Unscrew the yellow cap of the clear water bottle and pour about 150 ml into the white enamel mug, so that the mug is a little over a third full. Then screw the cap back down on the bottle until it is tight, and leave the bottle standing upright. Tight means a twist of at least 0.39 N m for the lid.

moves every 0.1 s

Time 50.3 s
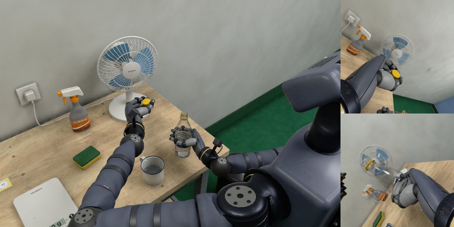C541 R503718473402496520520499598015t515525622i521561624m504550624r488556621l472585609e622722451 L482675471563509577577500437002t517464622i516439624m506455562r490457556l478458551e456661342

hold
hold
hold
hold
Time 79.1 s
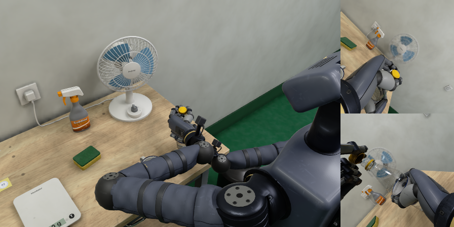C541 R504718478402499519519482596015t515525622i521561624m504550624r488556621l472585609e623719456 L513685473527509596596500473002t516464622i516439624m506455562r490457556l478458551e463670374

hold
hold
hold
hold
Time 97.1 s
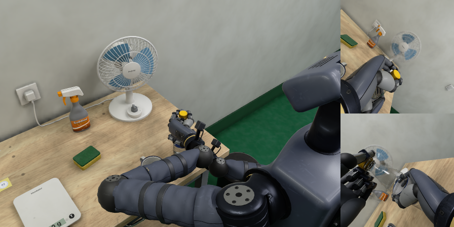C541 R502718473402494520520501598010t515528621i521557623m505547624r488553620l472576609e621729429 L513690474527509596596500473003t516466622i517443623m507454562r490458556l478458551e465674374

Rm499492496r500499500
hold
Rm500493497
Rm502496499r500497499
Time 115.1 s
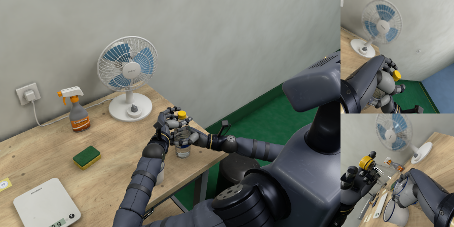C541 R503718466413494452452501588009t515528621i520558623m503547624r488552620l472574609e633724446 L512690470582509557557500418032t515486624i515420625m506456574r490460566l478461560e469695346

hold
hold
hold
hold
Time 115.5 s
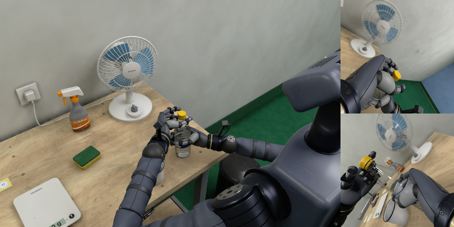C541 R503718466413494452452501588009t515528621i520558623m503547624r488552620l472574609e633724446 L512690470582509557557500418032t515486624i515420625m506456574r490460566l478461560e469695346

hold
hold
hold
hold
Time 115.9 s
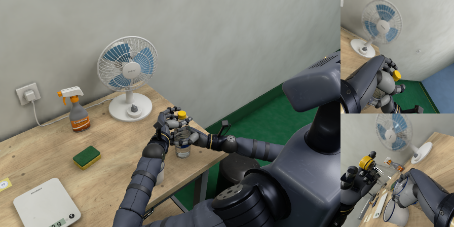C541 R503718466413494452452501588009t515528621i520558623m503547624r488552620l472574609e633724446 L512690470582509557557500418032t515486624i515420625m506456574r490460566l478461560e469695346

hold
hold
Rm501495497l499500500
hold
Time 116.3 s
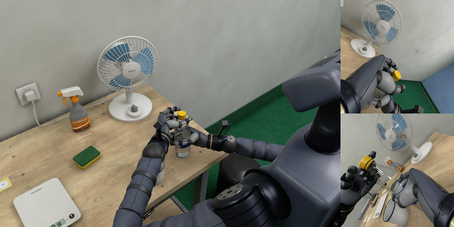C541 R503718466413494452452501588009t515528621i520558623m504547624r488552620l472574609e633724446 L512690470582509557557500418032t515486624i515420625m506456574r490460566l478461560e469695346

hold
hold
hold
hold
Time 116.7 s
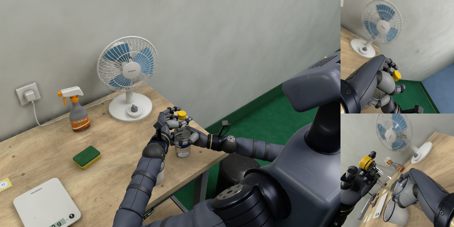C541 R503718466413494452452501588009t515528621i520558623m504546623r488552620l471574609e633724446 L512690470582509557557500418032t515486624i515420625m506456574r490460566l478461560e469695346

Rt504533488m501496499l500499500
hold
hold
Rm500494497r499500500l501499500
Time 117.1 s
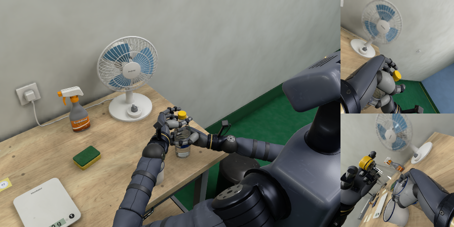C541 R503718466413494452452501588009t515528622i520558623m505547624r488552620l471574609e633724446 L512690470582509557557500418032t515486624i515420625m506456574r490460566l478461560e469695346

hold
hold
hold
Rm501496498
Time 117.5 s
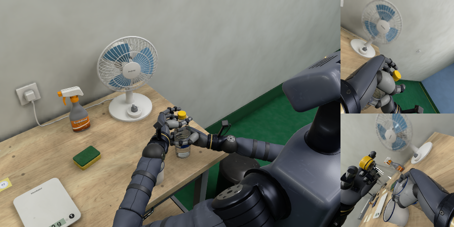C541 R503718466413494452452501588009t515528622i520558623m504546624r487552620l472573609e633724446 L512690470582509557557500418032t515486624i515420625m506456574r490460566l478461560e469695346

hold
R500500500t504532489i500486495 Lt500499500i500501500
R499500499500500501500t503530490i500487496
R498500499500500502500t503529491i500488496m500497499 L501500499
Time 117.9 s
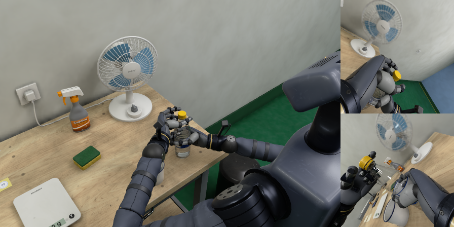C541 R503718466413493452452501588009t515528622i521557623m504547624r487552620l472573609e632725444 L512690471582509557557500418032t515485624i515421625m506456574r490460566l478461560e469695346

R498499499500500502500 L501501499
Rt503528491i500489497
R500500500
R500500500500500500500i500490497
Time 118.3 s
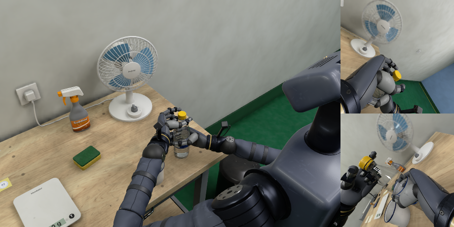C541 R502718465413492452452500588011t515527622i521558623m504547624r487552620l472573609e630726440 L512690470582509557557500418031t515485624i515421625m506456574r490460566l478461560e469695346

Rt503527492
hold
hold
hold
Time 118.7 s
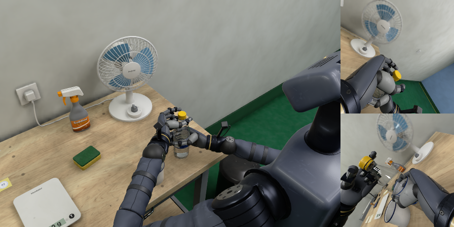C541 R502718465413491452452500588011t515527622i521558623m504547624r487552620l472573609e630726440 L512690470582509557557500418031t515485624i515421625m506456574r490460566l478461560e469695346

hold
hold
hold
hold
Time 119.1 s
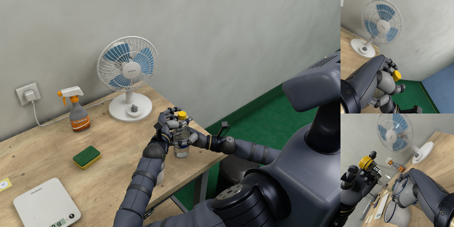C541 R502718465413491452452500588011t515527622i521558623m504547624r487552620l472573609e630726440 L512690470582509557557500418031t515485624i515421625m506456574r490460566l478461560e469695346

Lt500495500i500505500
L501500500
Li500505500
Lt500496500i500504500
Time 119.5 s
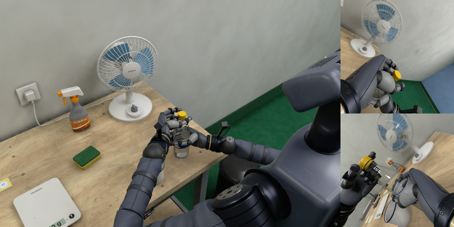C541 R502718465413491452452500588011t515527622i521558623m504547624r487552620l472573609e630726440 L512690470582509557557500418025t515481624i515426625m506456574r490460566l478461560e469695346

Lt500496500i500504500
Li500504500
Lt500496500i500504500
Lt500496500i500504500
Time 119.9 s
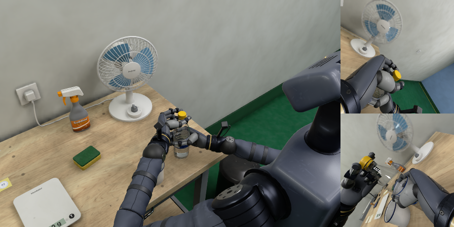C541 R502718465413491452452500588011t515527622i521558623m504547624r487552620l472573609e630726440 L512690470582509557557500418019t515477624i515430625m506456574r490460566l478461560e469695346

Lt500496500i500504500
Lt500496500i500505500
Lt500496500i500499500
Lt499496500i500499500
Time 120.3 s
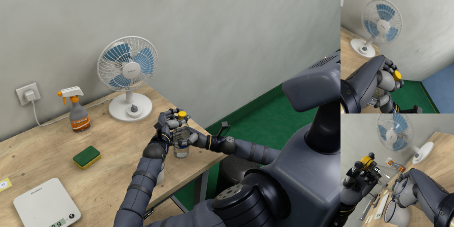C541 R502718465413491452452500588011t515527622i521558623m504547624r487553620l472574609e630727439 L512690470582509557557500418013t516472624i515432626m506456574r490460566l478461560e469695346

Lt499496500
Lt500496500
Lt500496499i500505499
Lt502478492i503524492m500500498r500499498l501499498
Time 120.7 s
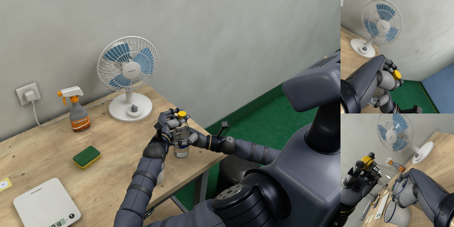C541 R502718465413491452452500588011t515527622i521558623m504547624r487552620l472573609e630726440 L512690470582509557557500418011t515469625i515431626m506456574r490460566l478461560e469695346

Lt505462481i507540481m500500497r500500497
Lt506456473i509545474m500500497l501500497
Lt506457474i509541476m500500497r500500497l501500497
Lt506456473m500500497r500500497
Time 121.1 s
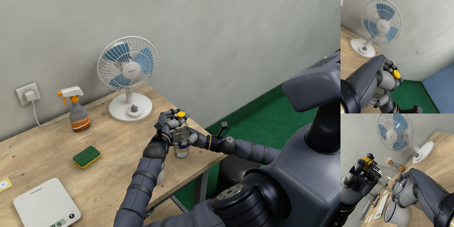C541 R502718465413492452452500587011t515527622i522558623m504547624r487552620l472574609e630726440 L512690471582509557557500418004t516465623i516438624m507454569r490460563l479461557e469695346

L500499500t506457474m500500498l500500498
Lm500500498r500500497l500500498
L501499500
L501499501t505459475i508540476m500500498r500499497l500499498
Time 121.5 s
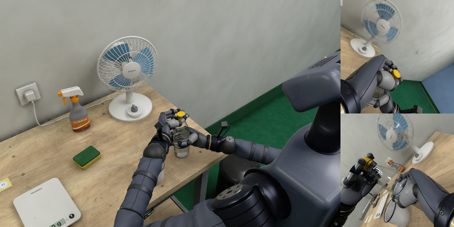C541 R502718465413492452452500588011t515527622i522558623m504547624r487552620l472574609e630726441 L513690471582509557557500418003t516464623i516438624m507453566r490460559l479461554e470696346

L501499501
L501500501
L502500501m500502499r500499498l500499498
hold
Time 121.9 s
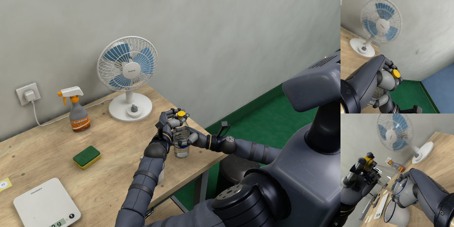C541 R502718465413492452452500587011t515527622i522559623m504547624r487552620l472574609e630726441 L513690471582509557557500418003t516463622i516438624m506452565r490459557l478459552e470697347

L502499501
Lm500502499r499498499l500499499
hold
hold
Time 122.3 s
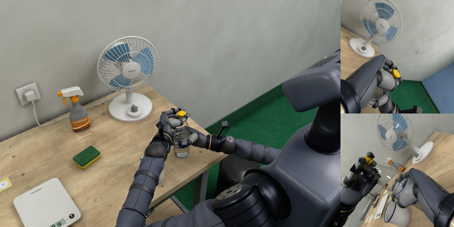C541 R502718465413491452451500587011t515527622i522559623m504547624r487552620l472574609e630726440 L514690472582509557557500418003t516463622i516438623m506453564r490457556l478458551e471697347

hold
hold
hold
hold
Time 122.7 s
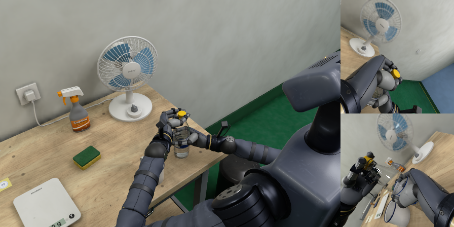C541 R502718465413491452451500587011t515527622i522559623m504547624r487552620l472574609e630726440 L514690472582509557557500418003t516463622i516438623m506453564r489457556l478458551e471697347

R501500499500498500500 L504499500500503500500
R501500499500495500500 L503499501500505500500e477463509
R500500499500494500500 L502499502500506500500e471444515
R500500499500494500500 L498499501500505499500
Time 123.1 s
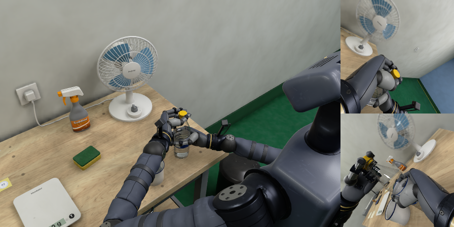C541 R502718465416491447446500584011t515527622i522558623m504547624r487553620l472574609e630726441 L515690472585509552552500415002t516463622i516439623m507453562r489457556l478458551e463684351

R500500498501494500500 L497499499500505499500
R501500498501493500500 L498499499500506500500
R502500497500489500500 L500499500501511501500
R502500497500484500500 L500499501501516501500
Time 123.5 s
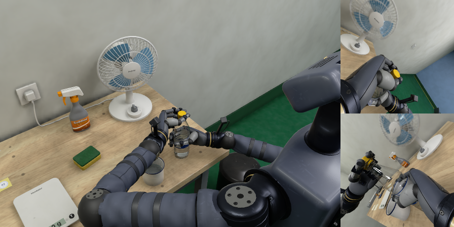C541 R503718464422491438437500578011t516527622i522559623m504547624r487553620l472573609e628725443 L514690471590508543544500410001t516463622i516439623m507454560r489457556l478458551e457662358

R502500497500482500500 L500499501500519500500
R503500497500481500500 L501499500499519500500i507537478m500500504
R504500497500482500500 L501499499499518500500
R503499497500485501500t501526492m500495498r501499500l501500500 L502498499500516500500
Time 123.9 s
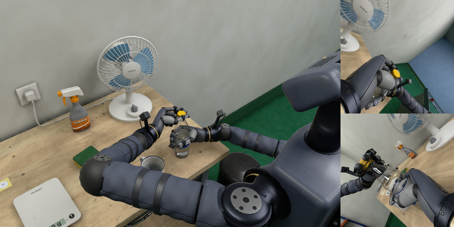C541 R505718462440491421420501560011t516528622i522559623m504547624r487552620l472573609e624722450 L514691471597509521521499402001t518464623i517440623m507455558r489457556l478458551e459648370

R502500498500488501500 L502498499501513500500
R502500499500490500500 L501498499501510500500
hold
Le501502503
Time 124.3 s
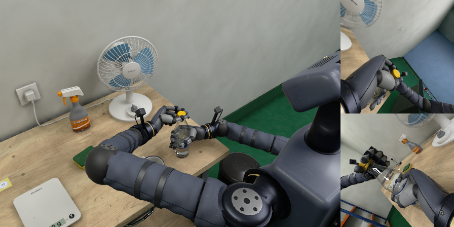C541 R506718462449492414414500551010t516527622i522559623m503547624r488553620l473574609e622721453 L514691470599509509510500400000t518464623i517441623m507455557r489457556l478458551e461646375

Li506535480
R500500499
L501499500
hold
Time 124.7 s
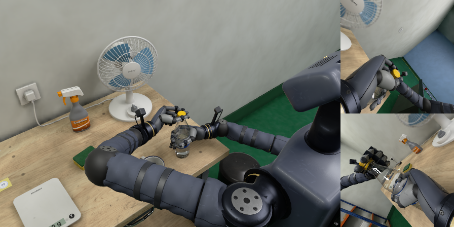C541 R506718461449492414414500551010t516527622i522559623m503547624r488553620l473574609e622720453 L514690470599509510510500400000t518464623i517442623m507455557r489457556l478458551e461647375

hold
L502498500
hold
hold
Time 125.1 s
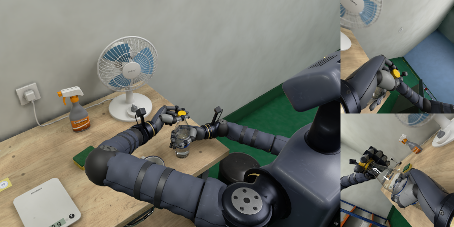C541 R506718461449492415414500551010t516528622i522559623m503547624r488553620l473574609e622720453 L514690470599509510510500400000t518464623i517442623m507455557r489457556l478458551e461647375

hold
hold
hold
Rt500526492r500498499l499501500
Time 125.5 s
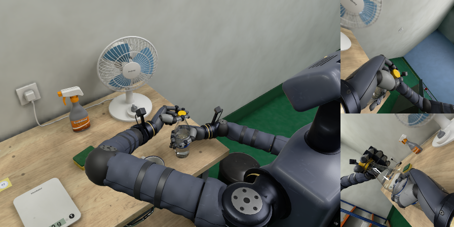C541 R506718462449492415414500551010t516528622i522559623m503547624r488553620l473574609e622720453 L514690470599509510510500400000t518464623i517442623m507455557r489457556l478458551e461647375

hold
hold
hold
hold
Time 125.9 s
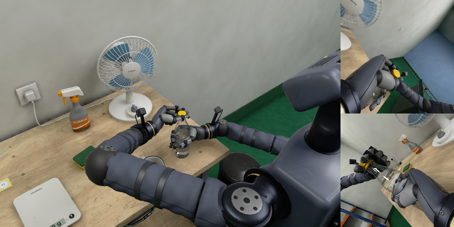C541 R506718462449492415414500551010t515528622i522559623m503547624r488552620l472575609e622720453 L514690470599509510510500400000t518464623i517442623m507455557r489457556l478458551e461647375

hold
hold
hold
hold
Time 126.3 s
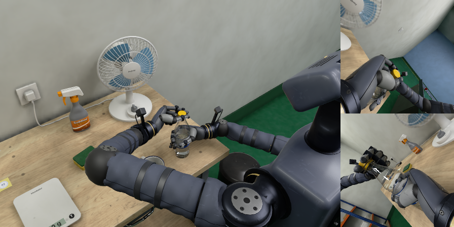C541 R506718461449492415414500551010t515528622i522559623m503547624r488552620l472575609e622720453 L514690470599509510510500400000t518464623i517442623m507455557r489457556l478458551e461647375

hold
hold
hold
Lt502459474
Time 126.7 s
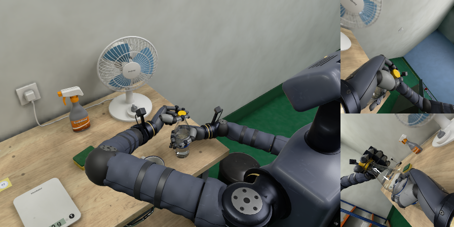C541 R506718461449492415414500551010t515528622i522559623m503547624r488552620l472575609e622720453 L514690470599509510510500400000t518464623i517442623m507455557r489457556l478458551e461647375

hold
hold
Rm501495497r500499500
hold
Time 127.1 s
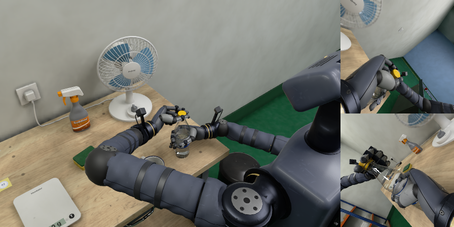C541 R506718462449492415414500551010t515528622i522559623m503547624r488552620l472575609e622720453 L514690470599509510510500400000t518464623i517442623m507455557r489457556l478458551e461647375

hold
hold
hold
hold
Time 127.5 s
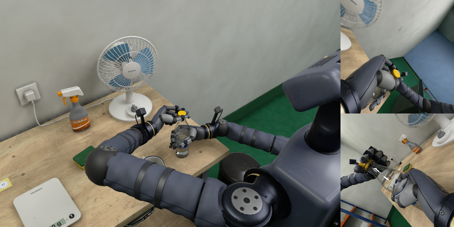C541 R506718462449492415414500551010t515528622i522559623m504546623r488552620l472575609e622720453 L514690470599509510510500400000t518464623i517442623m507455557r489457556l478458551e461647375

hold
hold
Rt500526492m501497499l501499500
hold
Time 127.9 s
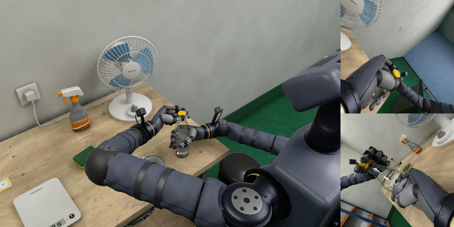C541 R506718462449492415414500551010t515528622i522559623m504546623r488552620l472575609e622720453 L514690470599509510510500400000t518464623i517442623m507455557r489457556l478458551e461647375

hold
hold
hold
hold
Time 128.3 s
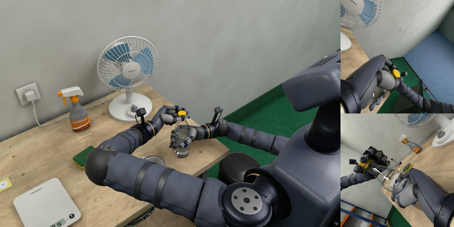C541 R506718461449492415414500551010t515528622i522559623m504547624r488552620l473574609e622720453 L514690470599509510510500400000t518464623i517442623m507455557r489457556l478458551e461647375

hold
hold
hold
hold
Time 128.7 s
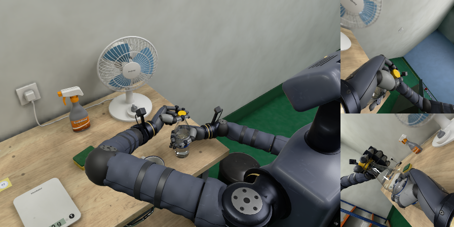C541 R506718462449492415414500551010t515528622i522559623m504547624r488552620l473574609e622720453 L514690470599509510510500400000t518464623i517442623m507455557r489457556l478458551e461647375

hold
hold
hold
hold
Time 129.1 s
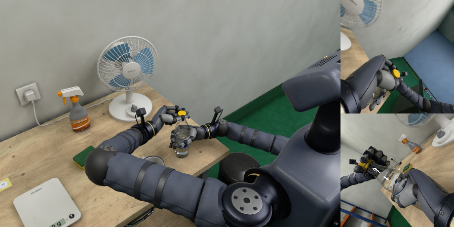C541 R506718462449492415414500551010t515528622i522559623m504547624r488552620l473574609e622720453 L514690470599509510510500400000t518464623i517442623m507455557r489457556l478458551e461647375

hold
hold
hold
hold
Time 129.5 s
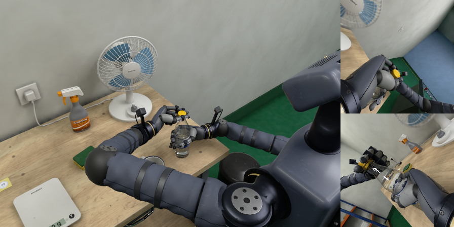C541 R506718462449492415414500551010t515528622i522559623m504547624r488552620l473574609e622720453 L514690470599509510510500400000t518464623i517442623m507455557r489457556l478458551e461647375

hold
Rr501498499l499500500
hold
hold
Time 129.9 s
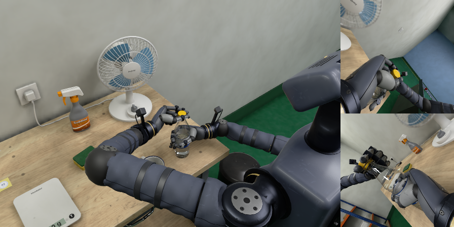C541 R506718462449492415414500551010t515528622i522559623m504547624r488552620l472574609e622720453 L514690470599509510510500400000t518464623i517442623m507455557r489457556l478458551e461647375

hold
hold
Lt502458473i506534480
Lt501465480i505528485m500499504
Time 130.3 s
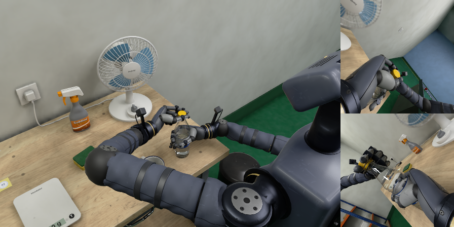C541 R506718462449492415414501551010t515528622i522559623m504547624r488552620l472575609e622720453 L514690470599509510510500400000t517464623i517442623m507455557r489457556l478458551e461647375

Lt500485495i502512496m500500502
Ri499489497m500497499r500499500l501499500 L500499500t500501500i501500500m500500501
L498499500t500502500i500498500m500500501
L496499499t500502499i500497500
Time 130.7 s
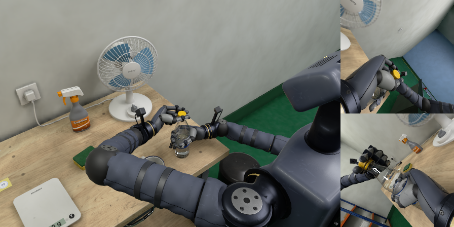C541 R506718461450492414414501550010t515528622i522559623m504547624r488552620l472574609e621720453 L514690470599509509509500400005t517468624i517440623m507455557r489457556l478458551e461647376

L495499499t501502499i500496500
R500499500500499501500 L495499499t499514500i499485502m500501505r500501502l500501501
L495500500t498521501i498477502m500502510r500502506l501502505
L494500500t498511501i498486501r500502504l500502504
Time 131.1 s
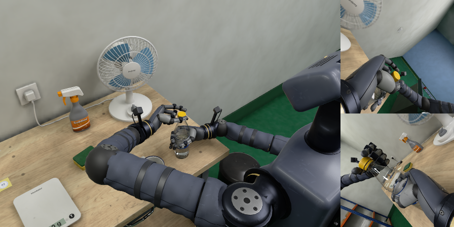C541 R506718461451491413413500549010t514528622i522559624m504547624r488552620l473574609e620720454 L512690470599509508508500400023t516479624i516426625m507457562r490458558l478459552e461646376

L489497498t499509501i499489500m499500510r500501507l501502506
R500499500 L482492495500499500500t500506500i500494500m499500506e496498490
L472484487500492500500i500497500m500499506r500501505l501501504e489496469
Rt502526492i498488496m501496498e501498503 L468478480500485500500t500504500r500500502e485493450
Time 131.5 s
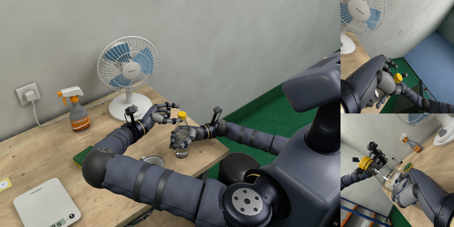C541 R506718462451491413413500549010t514528622i522559624m504547624r488552620l473574609e621721454 L504686468599509512512500401038t516489624i515414625m506457572r490459565l478461558e459645369

Re504493509 L478482483500487500500m500499502
Re507489516 L492493492r500500501
Re508488520
Re507487520
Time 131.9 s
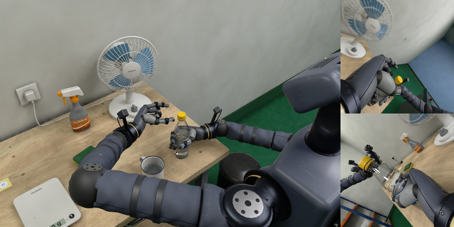C541 R506718461451491413413500549010t514528622i520558623m505547624r488552620l473574609e623717459 L498682464597509524524500403040t516491624i515416625m506456574r490460566l479461559e456644359

Re505487519
R496498501 L495494494500497500500
R490498504501501500500 L487485485500493500500
R481497508501504500500 L485481483500492500500
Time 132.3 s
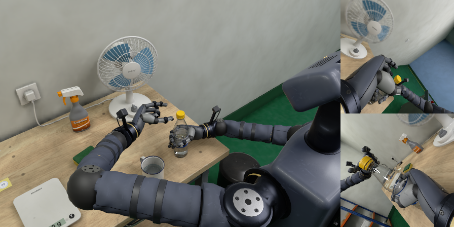C541 R504718463450491414413500550010t514528622i520558623m505547624r488552620l473574609e622714464 L496679462596509528528500404040t516491624i515416625m506456574r490460566l479461559e455642354

R473497511500507500500 L488485486500495500500
R465497514500511500500t503526493m500497499l499500500 L493491492
R458498515500516499500
R453498515500520499500
